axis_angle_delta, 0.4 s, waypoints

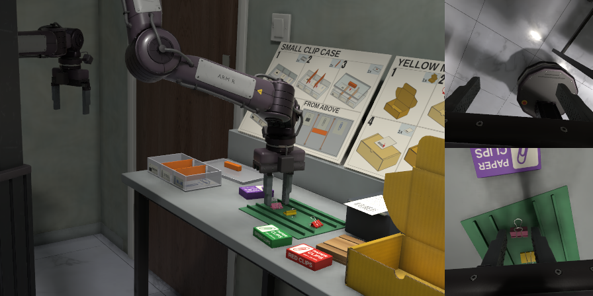R 309 -482 825, 0 0 -100, 77 -63 0, 34. L 432 278 932, 0 0 -100, 0 -100 0, 110. Base. Camera -912 -1031 1274, 84 48 -24, 50 -86 4

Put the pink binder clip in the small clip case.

right position: 0.0 0.1 -0.4; rotation: 0.51 -0.19 -0.84 0.8; gripper: 1.4
left position: 0.0 0.1 0.0; rotation: -0.72 -0.69 -0.03 0.1
base: 0.0 0.0 0.0
